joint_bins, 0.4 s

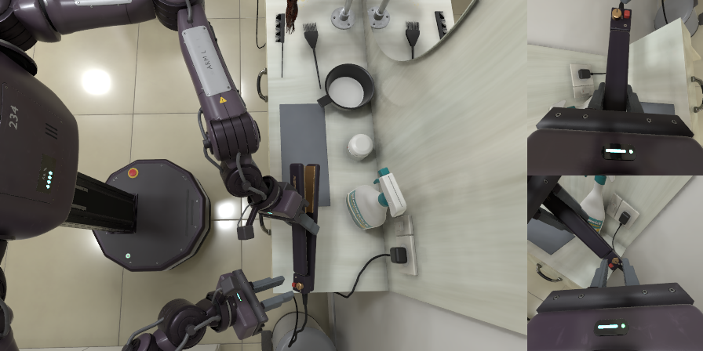R joints 0 53 2 128 -44 -39 -135, 550 -249 212, 84 18 -51, 46 -75 48, 26. L joints 82 16 -89 89 -43 -34 -148, 607 -126 185, 64 -43 -64, -63 20 -75, 34. Torso joints 796. Camera 511 -171 925, 1 21 -98, 100 -2 0

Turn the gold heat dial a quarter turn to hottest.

139 123 113 116 138 126 115 60 128 128 128 128 128 128 128 0 128
